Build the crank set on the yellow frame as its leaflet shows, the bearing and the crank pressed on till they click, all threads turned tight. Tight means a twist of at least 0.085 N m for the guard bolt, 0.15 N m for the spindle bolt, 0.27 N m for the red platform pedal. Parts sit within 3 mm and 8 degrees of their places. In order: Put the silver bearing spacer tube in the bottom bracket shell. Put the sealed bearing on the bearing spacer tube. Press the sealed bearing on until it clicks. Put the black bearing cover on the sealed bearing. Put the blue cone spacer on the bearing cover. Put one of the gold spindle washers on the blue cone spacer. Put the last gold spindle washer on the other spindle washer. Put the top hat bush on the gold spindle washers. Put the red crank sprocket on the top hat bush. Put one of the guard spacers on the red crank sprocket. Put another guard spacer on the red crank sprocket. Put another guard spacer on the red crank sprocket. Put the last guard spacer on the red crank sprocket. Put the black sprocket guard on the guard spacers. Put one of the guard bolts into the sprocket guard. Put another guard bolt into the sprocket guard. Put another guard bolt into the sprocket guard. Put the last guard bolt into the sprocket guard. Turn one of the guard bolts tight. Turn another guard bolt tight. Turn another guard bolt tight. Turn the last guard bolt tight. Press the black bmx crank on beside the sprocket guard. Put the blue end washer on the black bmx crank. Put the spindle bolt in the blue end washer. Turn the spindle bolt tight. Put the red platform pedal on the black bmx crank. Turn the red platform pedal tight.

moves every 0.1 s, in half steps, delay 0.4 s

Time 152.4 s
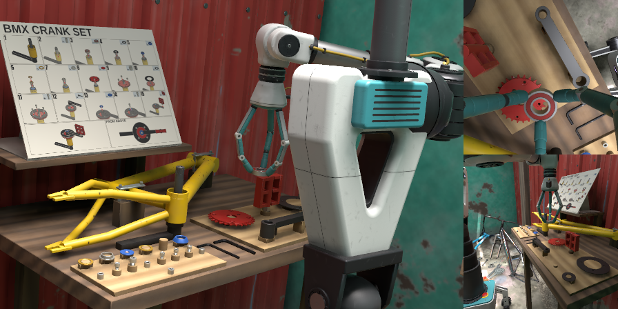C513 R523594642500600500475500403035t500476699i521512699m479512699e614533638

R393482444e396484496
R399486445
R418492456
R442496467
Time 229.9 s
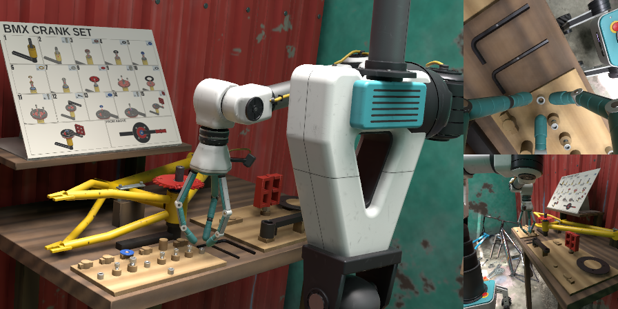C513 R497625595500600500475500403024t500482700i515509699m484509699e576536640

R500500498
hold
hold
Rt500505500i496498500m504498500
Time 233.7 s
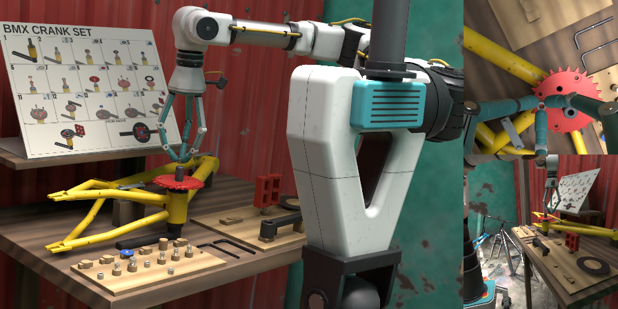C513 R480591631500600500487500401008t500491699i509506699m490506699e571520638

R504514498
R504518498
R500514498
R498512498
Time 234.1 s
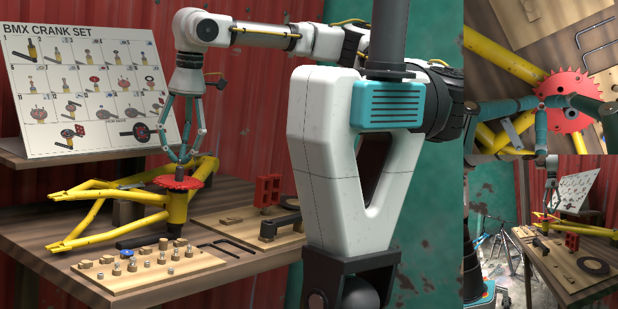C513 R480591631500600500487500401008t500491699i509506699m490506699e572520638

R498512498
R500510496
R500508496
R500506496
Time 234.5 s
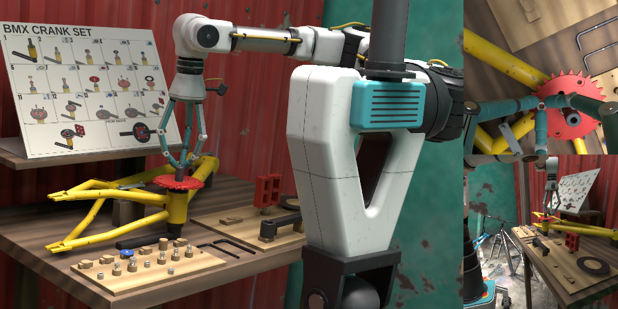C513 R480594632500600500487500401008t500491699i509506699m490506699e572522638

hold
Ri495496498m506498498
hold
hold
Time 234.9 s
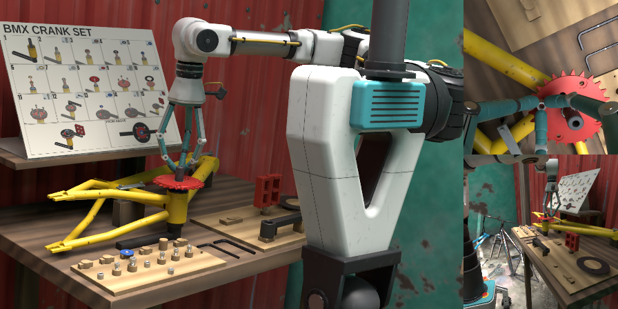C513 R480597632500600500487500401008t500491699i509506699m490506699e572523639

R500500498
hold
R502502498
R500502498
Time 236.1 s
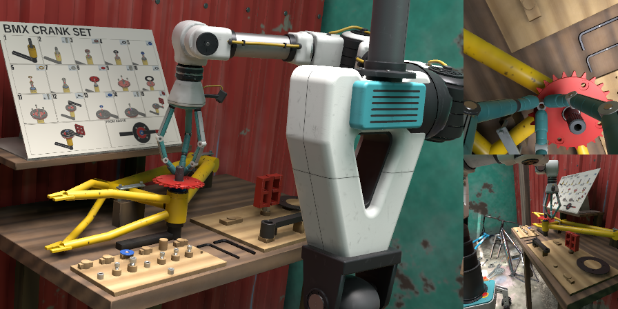C513 R480598632500600500487500401008t500491699i509506699m490506699e572524639

Rt500498500i502501500m499501500
Rt500497500i502501500m498501500
Ri502501500
Rt500497500m499500500
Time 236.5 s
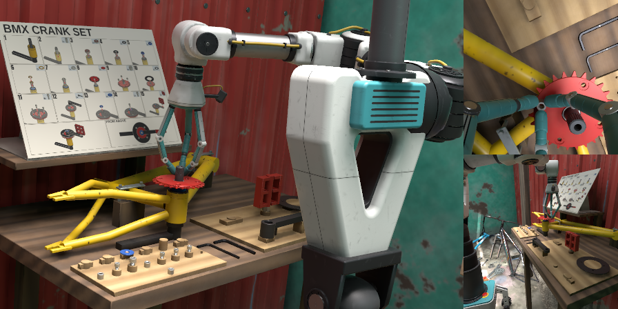C513 R480598632500600500487500401010t500490700i510506699m490507699e572524639

hold
hold
hold
R500498496500484500500
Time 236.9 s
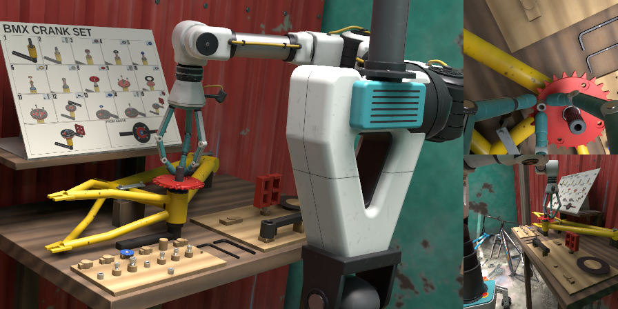C513 R480598632500600500487500401016t500486700i512508700m487508699e572524639

R498496496500466500500
R498496496498454500500
R496496496500452500500
R496496496500452500500e500502500
R496498496500454500500
R496496496500470500500
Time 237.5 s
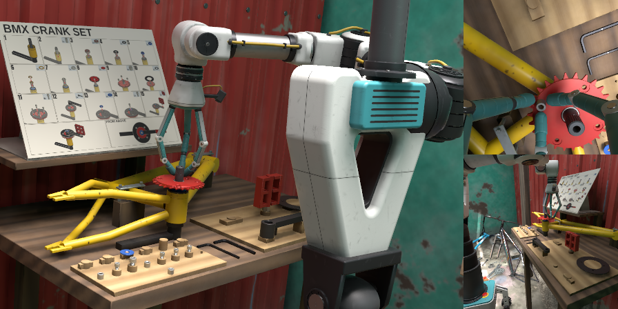C513 R480598632500600500499500400016t500485700i512508700m487508699e572525639

R498498496500486500500
R498498496
R498498496
hold
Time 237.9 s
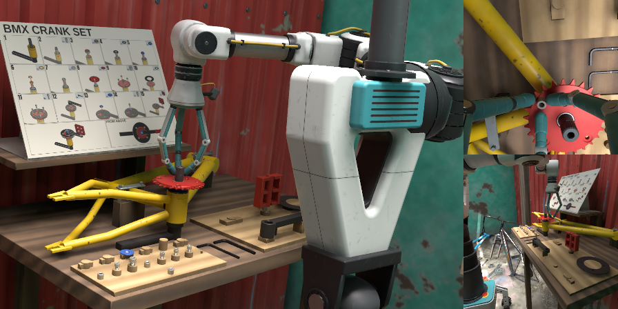C513 R480597631500600500526500403016t500485700i512508700m487508699e571525639

hold
R504498498
R508498498
hold
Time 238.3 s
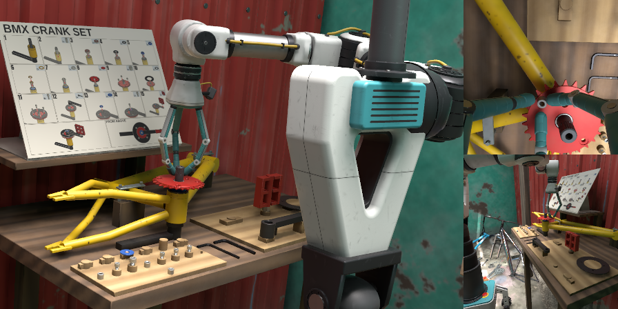C513 R479597631500600500532500405016t500485700i512508700m487508699e571525639

hold
hold
R500484498t500497500i503501500m498501500
R500470496m497502500
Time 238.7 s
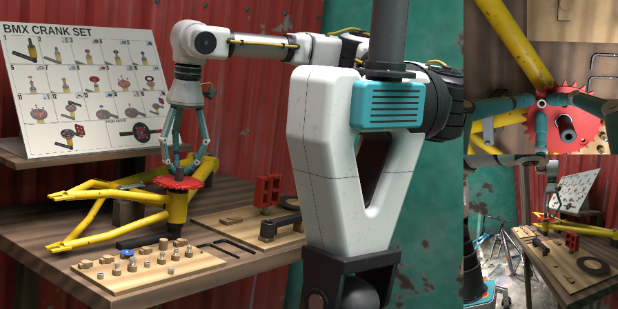C513 R480597631500600500531500405016t500485700i512508700m487508699e572525639

R499448488i503501500
R496438472t500499500
R491448438500506500500e488470493
R487474405500516500500e473472489
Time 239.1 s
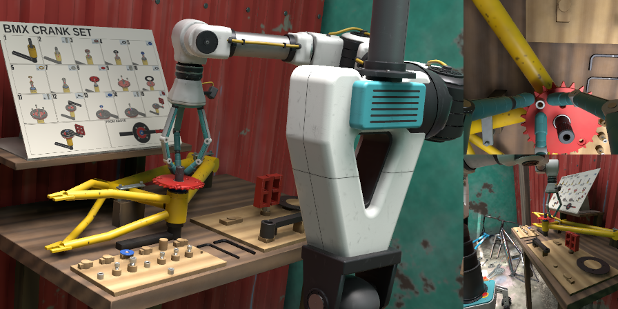C513 R480595631500600500531500405021t500483700i515508700m486509699e572524639

R486500385500524498500
R485518379500530498500
R485530381500534500500
R484538383500534500500
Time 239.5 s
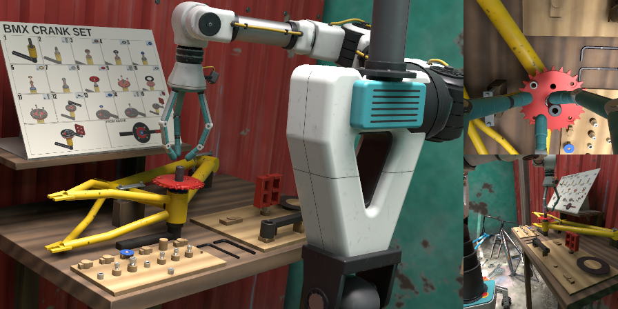C513 R479587625500600500529500404023t500482700i516509700m484509699e571520638

R486544385500534500500
R486548387500534500500
R486556389498534500500
R488562392498534500500e441524477
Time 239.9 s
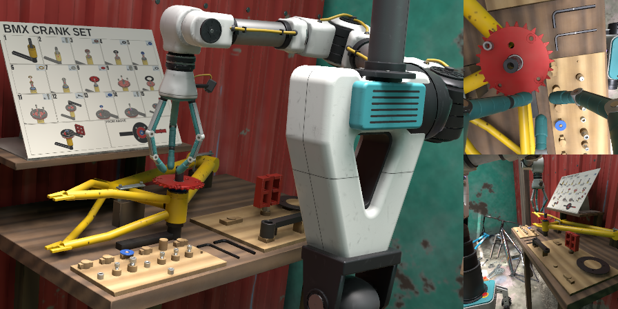C513 R476591604500600500511500401024t500482700i516509700m484509699e563518636

R487570403498530500500e441530475
R489576414500524500500e447536477
R493570440500516500500
R496554466
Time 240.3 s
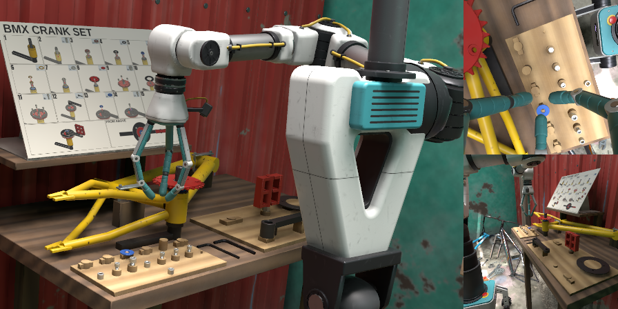C513 R474602581500600500487500401024t500482700i516509700m484509699e549522631

R499536486
R500524494
hold
R500504498
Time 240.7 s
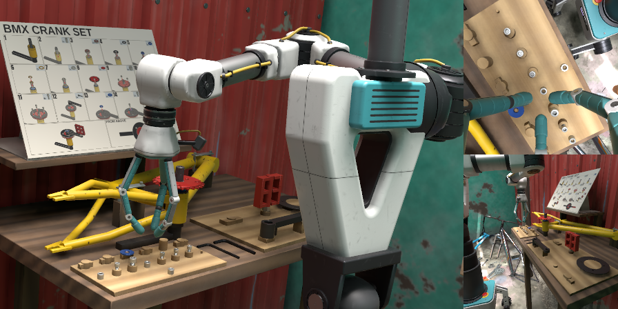C513 R472615570501600500475501403024t500482700i516509700m484509699e541528627

hold
hold
R500510498
R500522498
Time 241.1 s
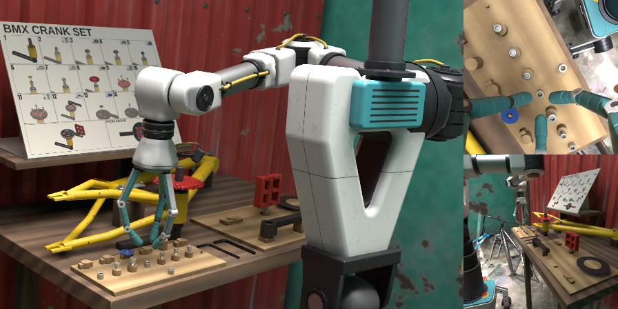C513 R472618569501600500475500403024t500482700i516509700m484509699e541530627

R500536500
R500542500500500502500
R500536498
R502526498
R500516496
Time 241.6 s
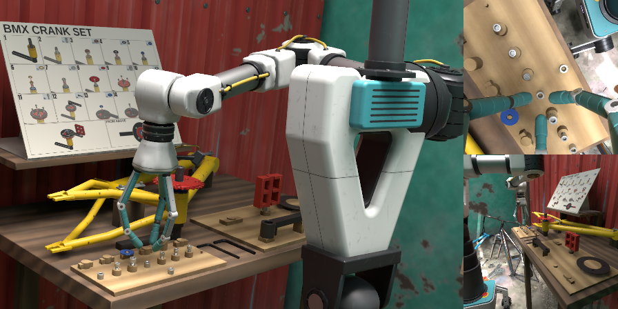C513 R472621569501600500475500403024t500482700i516509700m484509699e541532627

R500510498
R500504498
hold
hold
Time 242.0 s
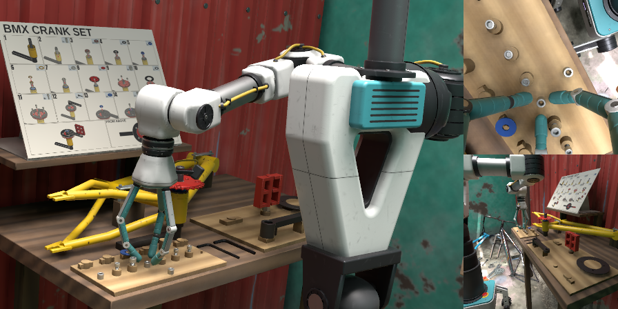C513 R472627569500600500475500403024t500482700i516509700m484509699e541536627

Rt500503500i497499500m502498500
Rt500505500i495498500m504497500
Rt500505500m504497500
Rt500505500i496497500m504498500
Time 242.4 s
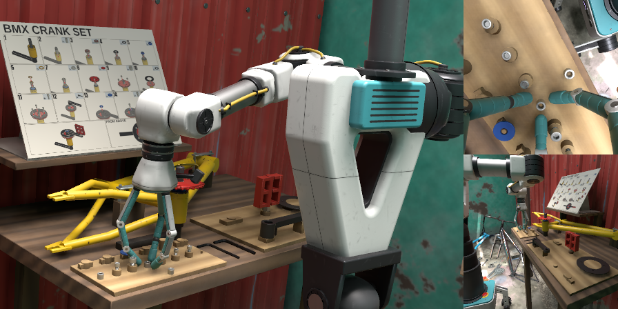C513 R472628569500600500475500403024t500482700i516509700m484509699e541536627

Rt500505500i496497500m504498500
Rt500505500i496497500m504498500
Rt500502499i498499499m501499499
Rt500504498i494497497m506497497
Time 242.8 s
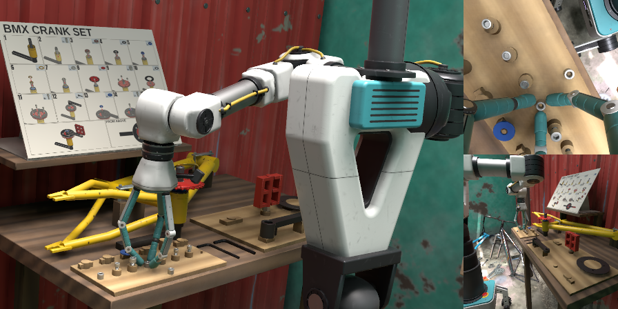C513 R472628569500600500475500403013t500487700i511507700m488507699e541537627

hold
hold
R500496498
R500492498
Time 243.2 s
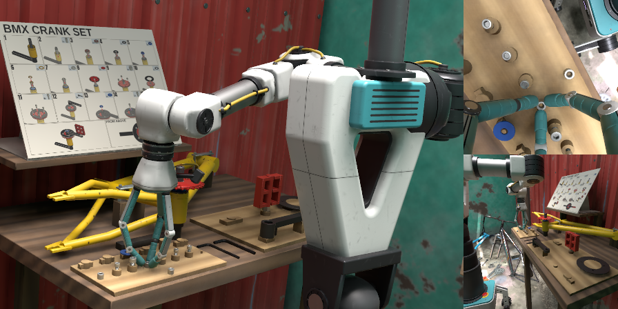C513 R472628569500600500475500403009t500490700i510506700m490506700e541536627

R500484498
R500474498
R500458502
R498442508500502500500e508462504
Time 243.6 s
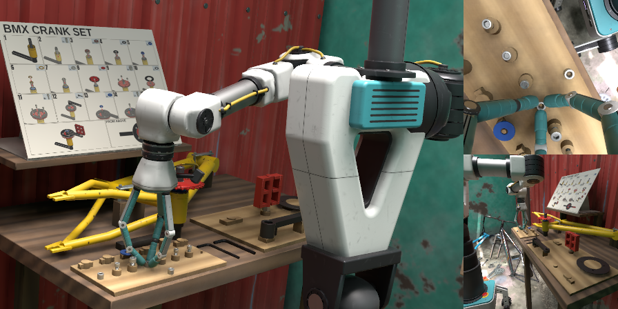C513 R472628569500600500475500403008t500490699i509505699m490506699e541536627

R497424526
R499412546500504500500
R498410566500504498500
R498418582500504498500
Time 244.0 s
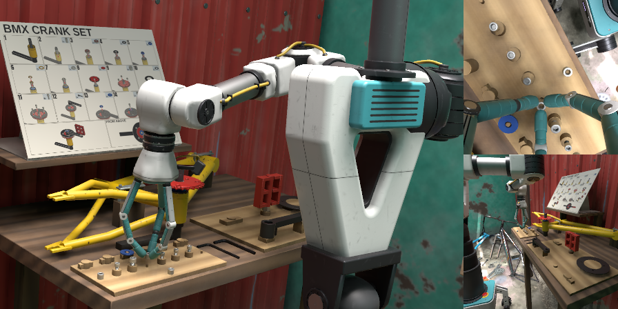C513 R472621570499600500475500403008t500490699i509505699m490506699e542532628

R495430592500504498500
R495440600500504500500
R496448604502504500500e543476514
R496456608502504500500e539482512
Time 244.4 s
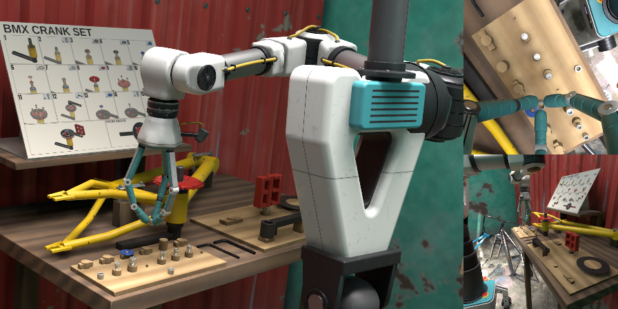C513 R472606581500600500473500404008t500490699i509505699m490506699e549524631

R496460608502504500500e535486510
R496468606e527494509
R497476586502504500500
R497484562502504500500
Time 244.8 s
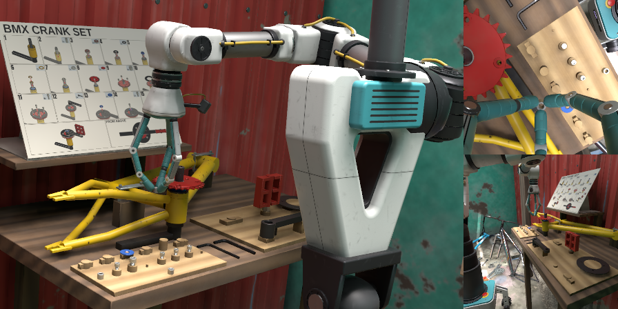C513 R471596601500600500470500404008t500490699i509505699m490506699e557519634

R498490536502504500500
R499492520
hold
R500498502
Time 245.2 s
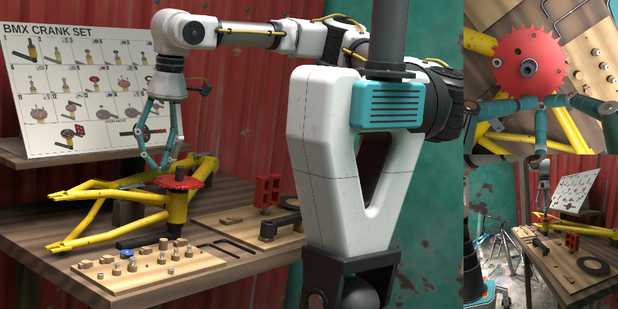C513 R471592618500600500468500405008t500490699i509505699m490506699e561518635

R500498498
hold
hold
R498506498
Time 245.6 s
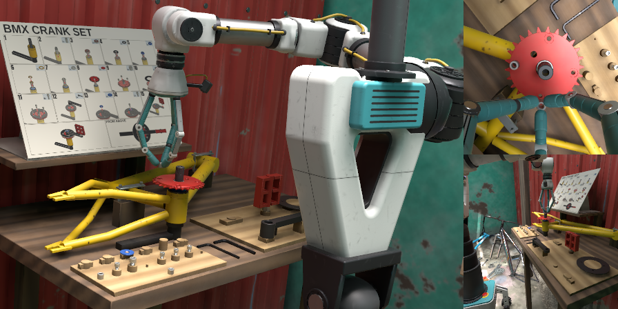C513 R470591621500600500467500406008t500490699i509505699m490506699e561518635

R498514498
R500518498
R500516498
R500512496
R500512496
R500510496
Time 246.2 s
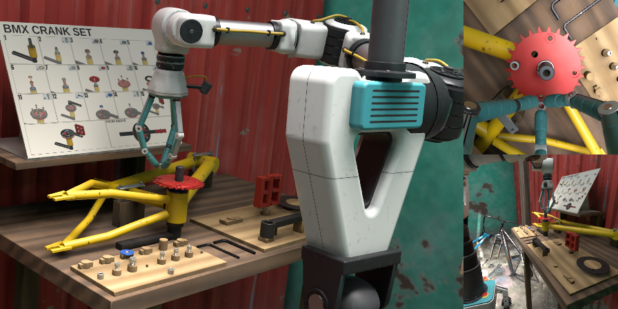C513 R470593621500600500467500406008t500490699i509505699m490506699e561519635

R500508498
R500504498
R500502498
hold
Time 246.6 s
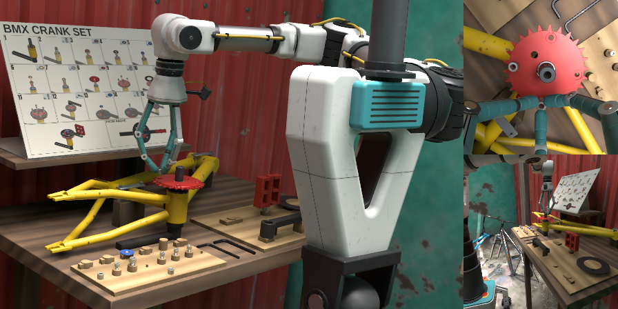C513 R470596621500600500467500406008t500490699i509505699m490506699e561521635

hold
hold
R500500496
R500500496500502500500
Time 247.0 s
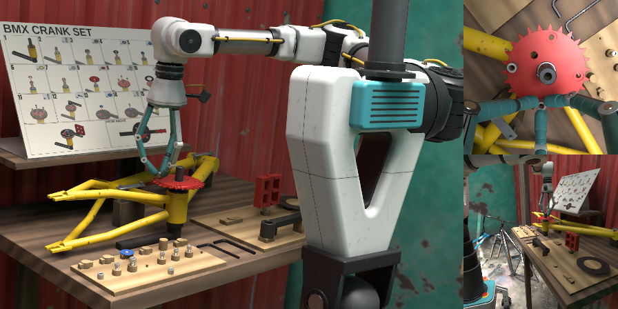C513 R470597621500600500467500406008t500490699i509505699m490506699e561521636

R500504496
R500504498
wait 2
R500498496
hold
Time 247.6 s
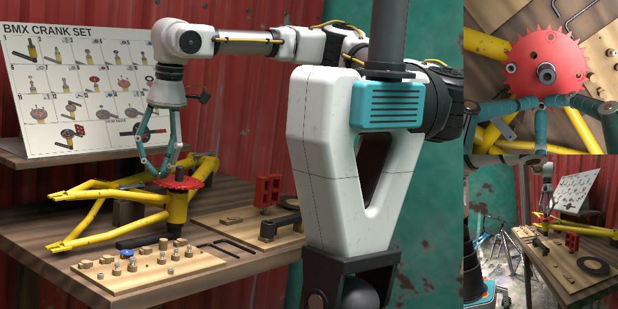C513 R470597621500600500466500406008t500490699i509505699m490506699e561522636

hold
Rt500502499i497498499m503499499
Rt500499500i500500501m500500501
Ri501501500m499500500
Rt500498500i501501500m499501500
Rt500498500i502501499m498501499
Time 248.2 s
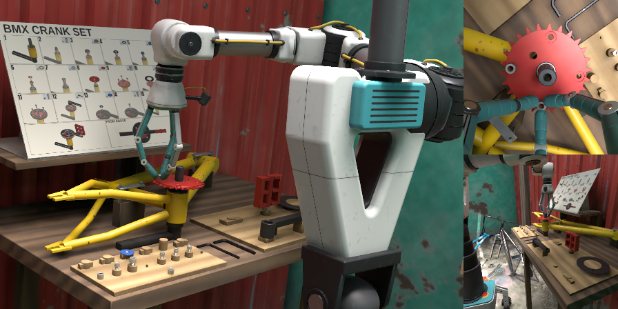C513 R470598621500600500466500406008t500490699i509505699m490506699e561522636

Rt500498500
Rt500498500
Rt500498500
hold
